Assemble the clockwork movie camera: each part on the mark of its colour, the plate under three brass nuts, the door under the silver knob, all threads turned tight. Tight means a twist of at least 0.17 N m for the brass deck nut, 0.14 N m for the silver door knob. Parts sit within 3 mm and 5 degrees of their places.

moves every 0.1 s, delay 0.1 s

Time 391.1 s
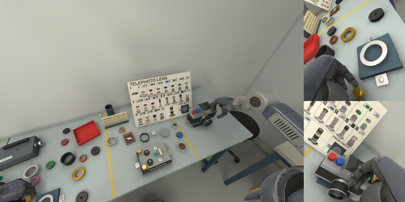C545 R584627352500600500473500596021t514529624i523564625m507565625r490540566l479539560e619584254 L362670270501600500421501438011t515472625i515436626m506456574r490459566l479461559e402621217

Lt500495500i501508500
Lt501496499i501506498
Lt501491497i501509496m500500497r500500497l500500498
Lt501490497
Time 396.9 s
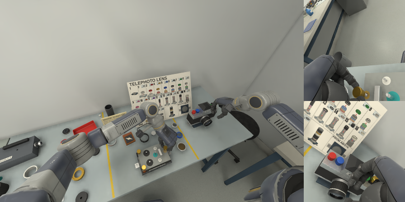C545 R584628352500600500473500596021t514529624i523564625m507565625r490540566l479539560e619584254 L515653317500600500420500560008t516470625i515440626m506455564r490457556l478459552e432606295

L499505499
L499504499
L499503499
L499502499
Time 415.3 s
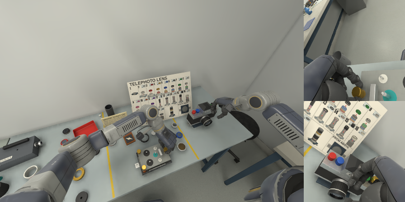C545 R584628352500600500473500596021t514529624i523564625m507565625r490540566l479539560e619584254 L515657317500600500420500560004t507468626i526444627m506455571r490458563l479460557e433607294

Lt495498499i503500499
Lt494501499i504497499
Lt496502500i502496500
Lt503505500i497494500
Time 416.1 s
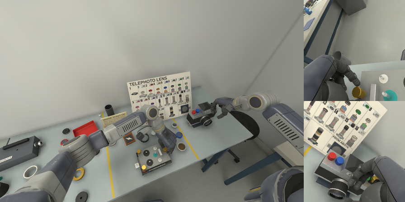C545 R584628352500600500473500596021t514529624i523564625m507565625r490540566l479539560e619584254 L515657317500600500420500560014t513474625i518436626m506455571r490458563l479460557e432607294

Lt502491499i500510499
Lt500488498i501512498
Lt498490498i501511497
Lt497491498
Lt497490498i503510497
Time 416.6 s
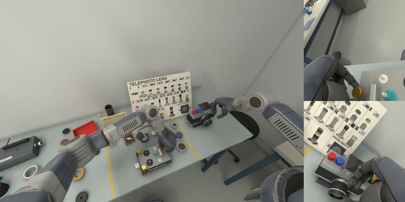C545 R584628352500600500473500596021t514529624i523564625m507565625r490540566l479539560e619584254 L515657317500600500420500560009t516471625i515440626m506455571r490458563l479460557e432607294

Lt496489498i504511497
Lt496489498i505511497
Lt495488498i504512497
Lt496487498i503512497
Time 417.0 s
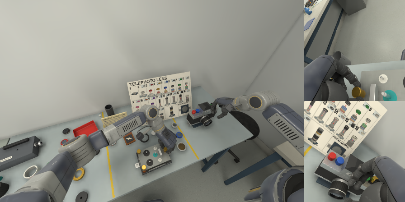C545 R584628352500600500473500596021t514529624i523564625m507565625r490540566l479539560e619584254 L515657317500600500420500560007t511470625i522441627m506455571r490458563l479460557e433607294

Lt497487498i501512497
Lt499487498i500512497
Lt496497499i503502499
Lt494500499i504499499
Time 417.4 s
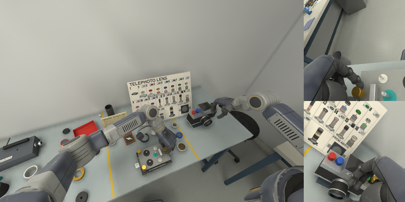C545 R584628352500600500473500596021t514529624i523564625m507565625r490540566l479539560e619584254 L515657317500600500420500560002t505467625i527445627m506455571r490458563l479460557e433607294

Li504497500
Lt500504500i499495500
Lt508507500i493493500
Lt513507500i487493500
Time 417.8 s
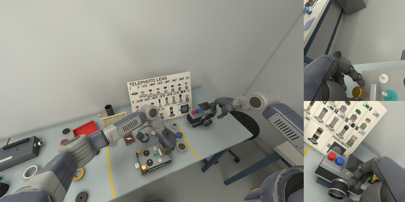C545 R584628352500600500473500596021t514529624i523564625m507565625r490540566l479539560e619584254 L515657317500600500420500560008t503470625i527439626m506455571r490458563l479460557e432607294

Lt514505500i488495500
Lt509500500i493501500
Lt504493499i498508499
Lt501488498i501513498
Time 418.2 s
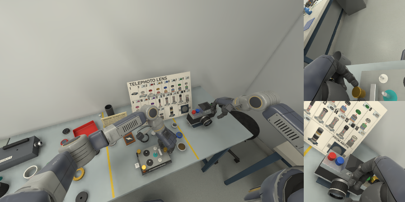C545 R584628352500600500473500596021t514529624i523564625m507565625r490540566l479539560e619584254 L515657317500600500420500560011t517472625i515437626m506455571r490458563l479460557e432607294

Lt498489498i502512498
hold
Lt497490498i502510497
Lt496490498i503511497
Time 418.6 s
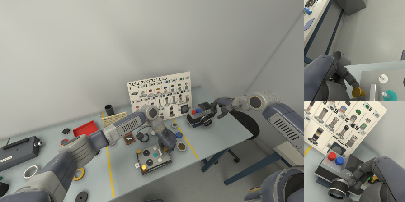C545 R584628352500600500473500596021t514529624i523564625m507565625r490540566l479539560e619584254 L515657317500600500420500560008t516470625i516440627m506455571r490458563l479460557e432607294

Lt495489498i504511497
Lt496488498i505512497
Lt496487498
Lt497487498i502512497
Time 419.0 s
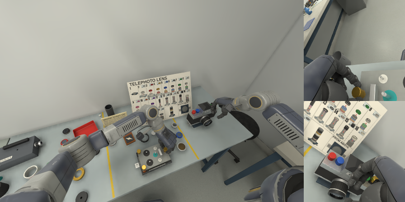C545 R584628352500600500473500596021t514529624i523564625m507565625r490540566l479539560e619584254 L515657317500600500420500560006t510469625i523441627m506455571r490458563l479460557e432607294

Lt499487498i501512497
Lt495496499i503503499
Lt495499499i504500499
Lt494501499i504498499
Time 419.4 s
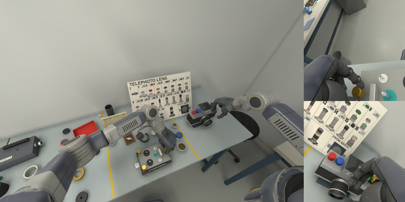C545 R584628352500600500473500596021t514529624i523564625m507565625r490540566l479539560e619584254 L515657317500600500420500560003t504467625i527444627m506455571r490458563l479460557e432607294

Lt498503500i501496500
Lt505506500i496494500
Lt511507500i489493500
Lt515505500i487495500
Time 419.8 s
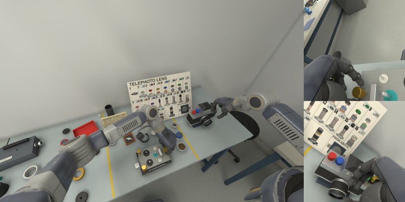C545 R584628352500600500473500596021t514529624i523564625m507565625r490540566l479539560e619584254 L515657317500600500420500560011t507472625i524438626m506455571r490458563l479460557e432607294

Lt511501500i491499500
Lt505495499i496505499
Lt501490498i500511498
Lt500488498i501512498
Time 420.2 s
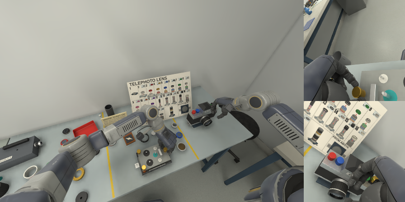C545 R584628352500600500473500596021t514529624i523564625m507565625r490540566l479539560e619584254 L515657317500600500420500560010t517471624i515439626m506455571r490458563l479460557e432607294

Lt498490498i502511498
Lt497491498
Lt497490498i503510497
Lt496489498i504511497
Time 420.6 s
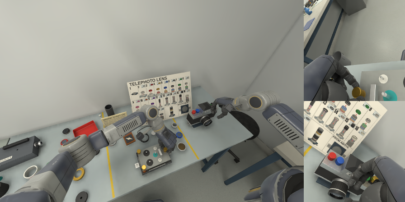C545 R584628352500600500473500596021t514529624i523564625m507565625r490540566l479539560e619584254 L515657317500600500420500560008t515470625i516440627m506455571r490458563l479460557e432607294

Lt496488498i505511497
Lt496487498i504512497
Lt497487498i503512497
Lt498487498i501512497
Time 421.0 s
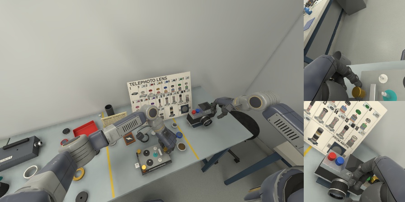C545 R584628352500600500473500596021t514529624i523564625m507565625r490540566l479539560e619584254 L515657317500600500420500560006t509469625i523442627m506455571r490458563l479460557e433607294

Lt500487498
Lt495498499i502501499
Lt494501499i504498499
Lt496502500i503497500
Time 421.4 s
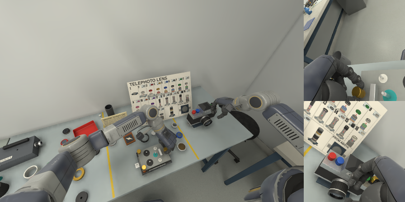C545 R584628352500600500473500596021t514529624i523564625m507565625r490540566l479539560e619584254 L515657317500600500420500560003t502467625i528444626m506455571r490458563l479460557e433607294

Lt502505500i499494500
Lt509507500i492493500
Lt514506500i487494500
Lt513503500i489497500
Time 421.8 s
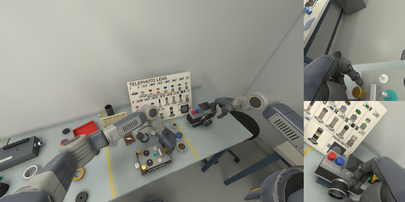C545 R584628352500600500473500596021t514529624i523564625m507565625r490540566l479539560e619584254 L515657317500600500420500560013t509473625i522436626m506455571r490458563l479460557e432607294

Lt508498500i494502500
Lt503492499i499509499
Lt501488498i501512498
Lt498490498i502511498
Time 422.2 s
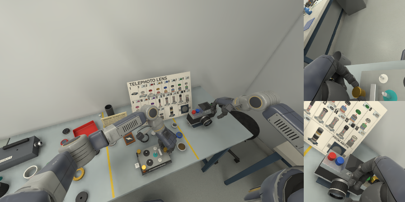C545 R584628352500600500473500596021t514529624i523564625m507565625r490540566l479539560e619584254 L515657317500600500420500560009t517470625i516439626m506455571r490458563l479460557e432607294

Lt497491498
Lt497490498i502510497
Lt496490498i503511497
Lt496489498i504511497
Lt495488498i504512497
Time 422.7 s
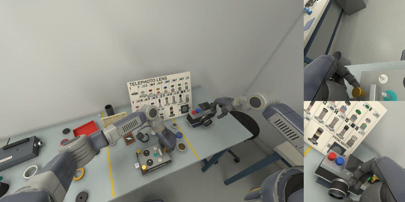C545 R584628352500600500473500596021t514529624i523564625m507565625r490540566l479539560e619584254 L515657317500600500420500560008t515470625i517440627m506455571r490458563l479460557e432607294

Lt496487498i503512497
Lt497486498
Li500512497
Lt496497499i503502499
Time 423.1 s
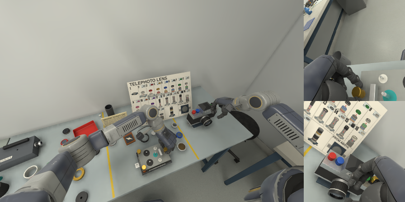C545 R584628352500600500473500596021t514529624i523564625m507565625r490540566l479539560e619584254 L515657317500600500420500560005t508468626i524443627m506455571r490458563l479460557e433607294

Lt495499499i505500499
Lt495501499i505498499
Lt499503500i501496500
Lt506507500i494493500
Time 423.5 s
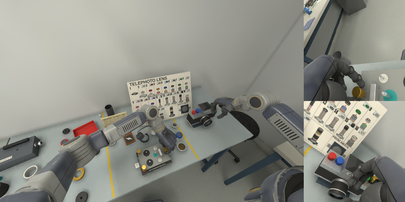C545 R584628352500600500473500596021t514529624i523564625m507565625r490540566l479539560e619584254 L515657317500600500420500560004t501467625i530443626m506455571r490458563l479460557e432607294

Lt512507500i487493500
Lt514505500i487495500
Lt510500500i492500500
Lt505494499i498506499
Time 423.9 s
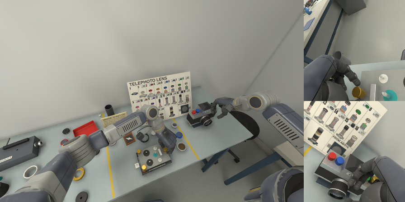C545 R584628352500600500473500596021t514529624i523564625m507565625r490540566l479539560e619584254 L515657317500600500420500560014t514474625i517435626m506455571r490458563l479460557e432607294

Lt502489498i501512498
Lt500489498i501512498
Lt497491498
Lt497491498i502510497
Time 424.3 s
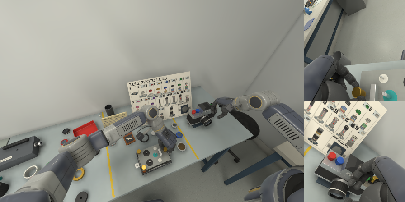C545 R584628352500600500473500596021t514529624i523564625m507565625r490540566l479539560e619584254 L515657317500600500420500560009t516471625i515440626m506455571r490458563l479460557e432607294

Lt496490498i503510497
Lt496489498i504511497
Lt495488498i504511497
Lt496487498i504512497
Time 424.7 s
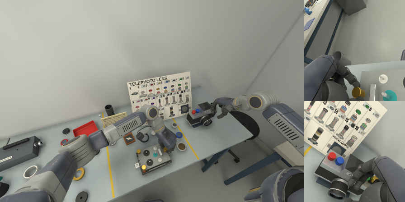C545 R584628352500600500473500596021t514529624i523564625m507565625r490540566l479539560e619584254 L515657317500600500420500560008t512470625i520440627m506455571r490458563l479460557e432607294

Lt497487498i503512497
Lt498487498i501512497
Lt500487498i500512497
Lt495498499i503500499
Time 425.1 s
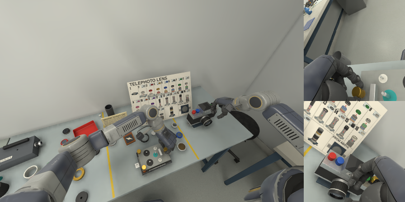C545 R584628352500600500473500596021t514529624i523564625m507565625r490540566l479539560e619584254 L515657317500600500420500560003t506467625i526444627m506455571r490458563l479460557e433607294

Lt494501499i504498499
Lt496502500i502496500
Lt503506500i497494500
Lt511507500i491493500
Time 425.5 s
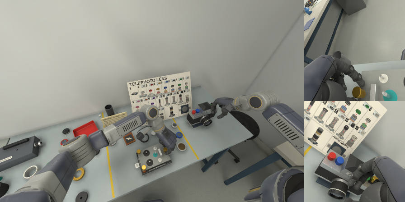C545 R584628352500600500473500596021t514529624i523564625m507565625r490540566l479539560e619584254 L515657317500600500420500560006t501469625i528441626m506455571r490458563l479460557e432607294

Lt515506500i487494500
Lt512503499i490498500
Lt506497499i495504500
Lt502491499i500510499
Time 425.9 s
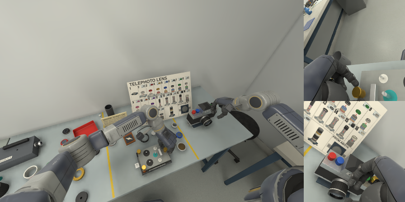C545 R584628352500600500473500596021t514529624i523564625m507565625r490540566l479539560e619584254 L515657317500600500420500560014t516474625i516436626m506455571r490458563l479460557e432607294

Lt500488498i501512498
Lt498490498i502511497
L499500499
Lt497490498
Lt496489498i503511497
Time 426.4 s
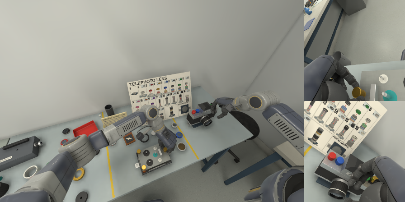C545 R584628352500600500473500596021t514529624i523564625m507565625r490540566l479539560e619584254 L515657317500600500420500560008t516470625i516440626m506455571r490458563l479460557e432607294

Lt495489498i504511497
Lt496488498i505512497
Lt497487498i504512497
Lt498486498i502512497
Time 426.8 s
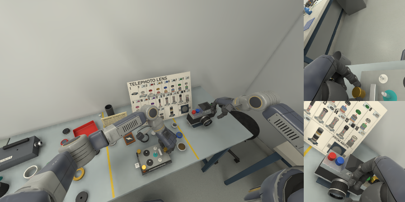C545 R584628352500600500473500596021t514529624i523564625m507565625r490540566l479539560e619584254 L515657317500600500420500560007t509469625i522441627m506455571r490458563l479460557e433607294

Li500512497
Lt496497500i502501500
Lt495501500i504498500
hold
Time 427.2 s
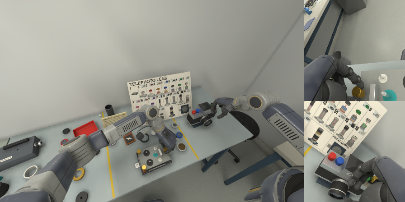C545 R584628352500600500473500596021t514529624i523564625m507565625r490540566l479539560e619584254 L515657317500600500420500560002t503467625i527444627m506455571r490458563l479460557e433607294

Lt501504500i500495500
Lt508507500i493493500
Lt513507500i487493500
Lt513505500i488496500
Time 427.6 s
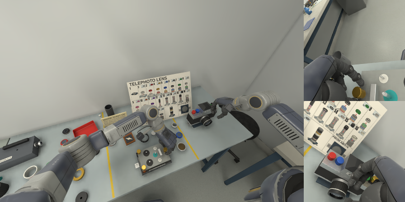C545 R584628352500600500473500596021t514529624i523564625m507565625r490540566l479539560e619584254 L515657317500600500420500560010t506472625i525438627m506455571r490458563l479460557e432607294

Lt509499499i493501499
Lt504493498i499508498
Lt501488498i501512498
Lt498489498i502511498
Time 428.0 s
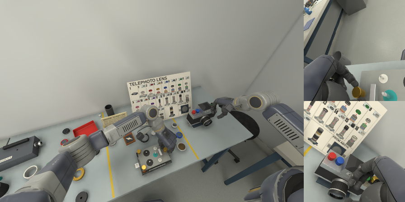C545 R584628352500600500473500596021t514529624i523564625m507565625r490540566l479539560e619584254 L515657317500600500420500560010t517471624i516439626m506455571r490458563l479460557e432607294

Li501510498
Lt497490498i502510497
Lt496490498i503510497
Lt495489498i504511497
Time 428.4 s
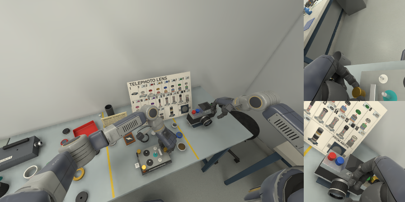C545 R584628352500600500473500596021t514529624i523564625m507565625r490540566l479539560e619584254 L515657317500600500420500560008t515470625i516440626m506455571r490458563l479460557e433607294

Lt495488498i504511497
Lt496487498i504512497
Lt498486498i503512497
Lt499486498i501512497
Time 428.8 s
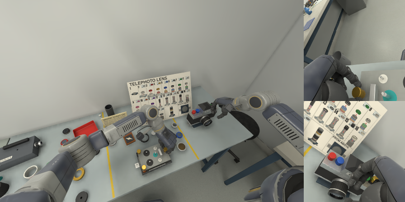C545 R584628352500600500473500596021t514529624i523564625m507565625r490540566l479539560e619584254 L515657317500600500420500560006t509469625i523442627m506455571r490458563l479460557e433607294

Lt496496499i503502499
Lt495499499i503500499
Lt495501500i504498500
Lt498503500i501496500
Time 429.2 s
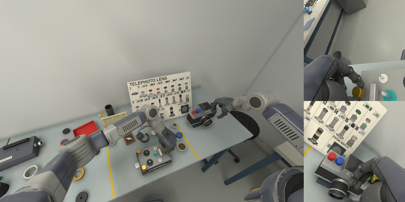C545 R584628352500600500473500596021t514529624i523564625m507565625r490540566l479539560e619584254 L515657317500600500420500560003t503467625i528444626m506455571r490458563l479460557e433607294

Lt505506500i496494500
Lt511507499i489493500
Lt515506499i487495500
Lt511502499i491499500
